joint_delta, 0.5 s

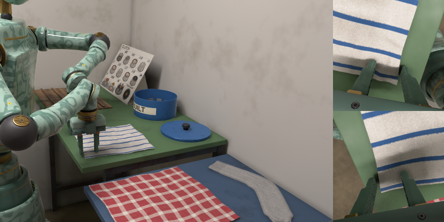R joints 57 48 -61 124 107 -124 -2, 402 -203 22, 2 1 -100, 93 36 2, 42. L joints 102 5 -112 115 105 -84 67, 332 -15 21, 2 1 -100, -93 -36 -2, 42. Torso joints 275. Base. Camera 541 -1266 537, 11 94 -32, 99 -9 7

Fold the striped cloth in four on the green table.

R483498503493475512484500 L484501498494485496500500 T499 B500500500
